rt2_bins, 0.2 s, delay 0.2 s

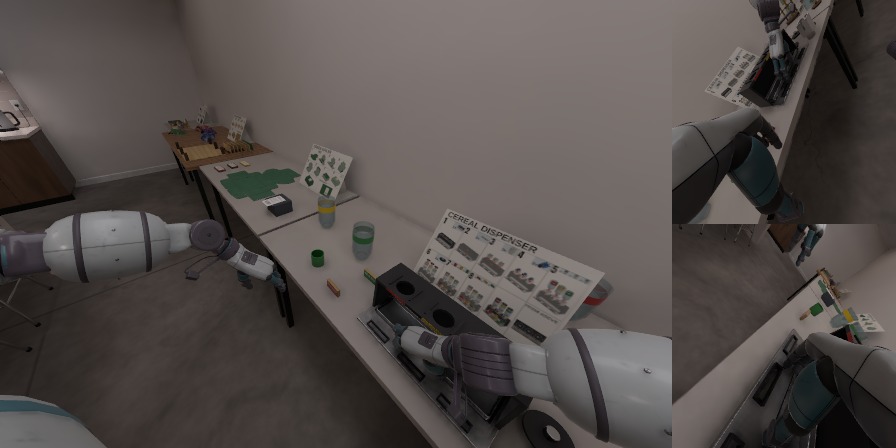R 565 -54 37, 25 -15 -96, 41 91 -3, 103, tips 22 -3 153, 30 120 154, 5 120 155. L 558 438 109, 21 7 -97, -31 95 1, 59, tips 21 -3 153, 21 -112 154, 9 -54 93. Base. Camera 196 35 684, 76 33 -56, 39 -92 0

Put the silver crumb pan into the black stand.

0 132 126 128 128 128 128 34 128 128 128 128 128 128 128 128 128 128 128 128 128 128 128 128 128 128 128 128 128 128 128 128 128 128 128 128
